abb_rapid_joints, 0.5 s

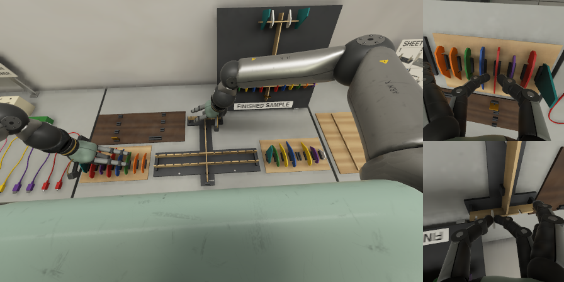R joints 84 23 -107 100 -58 -25 71, 554 -30 66, 33 15 -93, -5 99 14, 0, tips 0 -9 144, 23 77 145, 0 7 146, -23 86 142. L joints 88 86 -112 117 -64 -4 28, 357 418 62, 0 -14 -99, 0 99 -14, 12, tips 0 15 145, 23 -103 129, 0 -14 147, -23 -101 131. Torso joints 743. Base. Camera 117 -2 683, 45 -3 -89, -6 -100 0
T_ROB_R: MoveAbsJ [84.3,22.7,-107.0,99.8,-57.5,-25.2,70.9], vmax, fine, tool0;
T_ROB_R: g_MoveTo 0.0;
T_ROB_R: Set_thumb [0.0,-9.0,144.0];
T_ROB_R: Set_index [23.0,76.8,145.4];
T_ROB_R: Set_middle [0.0,7.4,146.2];
T_ROB_R: Set_ring [-23.0,86.1,141.9];
T_ROB_L: MoveAbsJ [88.3,86.3,-112.5,117.2,-64.1,-4.2,28.1], vmax, fine, tool0;
T_ROB_L: g_MoveTo 11.6;
T_ROB_L: Set_thumb [0.0,15.4,144.8];
T_ROB_L: Set_index [23.0,-102.8,128.8];
T_ROB_L: Set_middle [0.0,-13.8,146.9];
T_ROB_L: Set_ring [-23.0,-100.9,130.7];
Set_torso [743.2];
Set_base [0.0,0.0,0.0];

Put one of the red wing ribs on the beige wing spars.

T_ROB_R: MoveAbsJ [83.2,22.6,-107.5,98.9,-56.2,-25.8,69.8], vmax, fine, tool0;
T_ROB_R: Set_thumb [0.0,-0.4,139.9];
T_ROB_R: Set_index [23.0,77.1,145.2];
T_ROB_R: Set_middle [0.0,-6.8,139.2];
T_ROB_R: Set_ring [-23.0,88.3,140.5];
T_ROB_L: MoveAbsJ [86.6,85.3,-113.2,115.9,-61.7,-4.8,27.3], vmax, fine, tool0;
T_ROB_L: g_MoveTo 11.7;
T_ROB_L: Set_thumb [0.0,15.3,144.9];
T_ROB_L: Set_index [23.0,-102.5,129.2];
T_ROB_L: Set_middle [0.0,-13.8,147.0];
T_ROB_L: Set_ring [-23.0,-103.0,129.3];
